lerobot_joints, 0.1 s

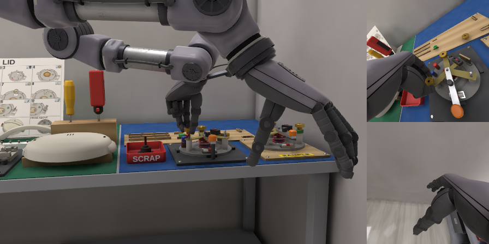R joints 28 -15 58 161 50 -170, 622 -8 113, 0 0 -100, 100 0 0, 96, tips 15 -12 123, 26 105 124, 5 106 125, -16 106 122, -40 102 103. L joints 5 6 78 -22 -109 130, 345 407 71, 0 0 -100, 70 -71 0, 19, tips 15 -28 124, 22 -63 125, 5 -62 125, -12 -43 56, -28 -40 51. Torso joints 756. Base. Camera 627 -523 253, -30 94 -17, 95 30 -1
{"right_j1.pos": 28.3, "right_j2.pos": -15.0, "right_j3.pos": 57.6, "right_j4.pos": 160.6, "right_j5.pos": 50.2, "right_j6.pos": -169.6, "right_grip.pos": 100, "right_thumb_x.pos": 15.0, "right_thumb_y.pos": -12.0, "right_thumb_z.pos": 123.1, "right_index_x.pos": 25.9, "right_index_y.pos": 105.4, "right_index_z.pos": 124.4, "right_middle_x.pos": 5.0, "right_middle_y.pos": 106.3, "right_middle_z.pos": 125.3, "right_ring_x.pos": -16.1, "right_ring_y.pos": 106.2, "right_ring_z.pos": 121.7, "right_little_x.pos": -39.7, "right_little_y.pos": 102.0, "right_little_z.pos": 103.2, "left_j1.pos": 5.4, "left_j2.pos": 5.6, "left_j3.pos": 78.0, "left_j4.pos": -22.1, "left_j5.pos": -108.6, "left_j6.pos": 130.3, "left_grip.pos": 20, "left_thumb_x.pos": 14.7, "left_thumb_y.pos": -28.2, "left_thumb_z.pos": 124.5, "left_index_x.pos": 21.9, "left_index_y.pos": -63.0, "left_index_z.pos": 125.2, "left_middle_x.pos": 5.0, "left_middle_y.pos": -62.0, "left_middle_z.pos": 125.4, "left_ring_x.pos": -11.8, "left_ring_y.pos": -43.4, "left_ring_z.pos": 55.5, "left_little_x.pos": -27.7, "left_little_y.pos": -40.1, "left_little_z.pos": 50.9, "t1.pos": 755.7, "forward.pos": 0.0, "left.pos": 0.0, "turn_left.pos": 0.0}

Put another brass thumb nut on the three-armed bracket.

{"right_j1.pos": 28.3, "right_j2.pos": -14.9, "right_j3.pos": 57.6, "right_j4.pos": 160.6, "right_j5.pos": 50.2, "right_j6.pos": -169.7, "right_grip.pos": 100, "right_thumb_x.pos": 15.0, "right_thumb_y.pos": -12.0, "right_thumb_z.pos": 123.1, "right_index_x.pos": 25.9, "right_index_y.pos": 105.4, "right_index_z.pos": 124.4, "right_middle_x.pos": 5.0, "right_middle_y.pos": 106.3, "right_middle_z.pos": 125.3, "right_ring_x.pos": -16.1, "right_ring_y.pos": 106.2, "right_ring_z.pos": 121.8, "right_little_x.pos": -39.7, "right_little_y.pos": 102.0, "right_little_z.pos": 103.2, "left_j1.pos": 3.3, "left_j2.pos": 5.1, "left_j3.pos": 79.7, "left_j4.pos": -24.9, "left_j5.pos": -104.8, "left_j6.pos": 124.3, "left_grip.pos": 4, "left_thumb_x.pos": 15.8, "left_thumb_y.pos": -37.7, "left_thumb_z.pos": 122.3, "left_index_x.pos": 21.9, "left_index_y.pos": -57.1, "left_index_z.pos": 123.5, "left_middle_x.pos": 5.0, "left_middle_y.pos": -58.1, "left_middle_z.pos": 124.0, "left_ring_x.pos": -11.6, "left_ring_y.pos": -43.5, "left_ring_z.pos": 55.5, "left_little_x.pos": -27.5, "left_little_y.pos": -40.1, "left_little_z.pos": 50.9, "t1.pos": 755.7, "forward.pos": 0.0, "left.pos": 0.0, "turn_left.pos": 0.0}
